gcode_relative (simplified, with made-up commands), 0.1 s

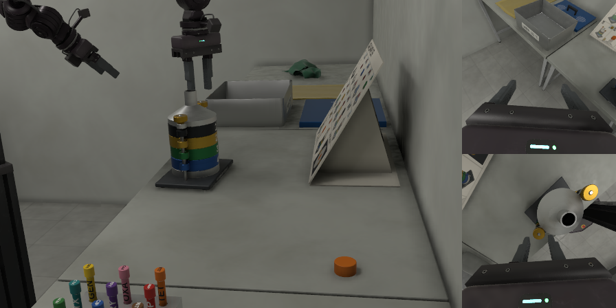R 396 -119 202, 0 0 -100, -99 11 0, 37. L 375 257 211, 70 -12 -70, -17 -99 0, 95. Base. Camera -447 -1127 438, 65 70 -30, 72 -69 -5

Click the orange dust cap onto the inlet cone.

T1 G91 G1 X-0.2 Y-0.4 Z10.4 A0.1 B-0.1 C2.3 S37.0
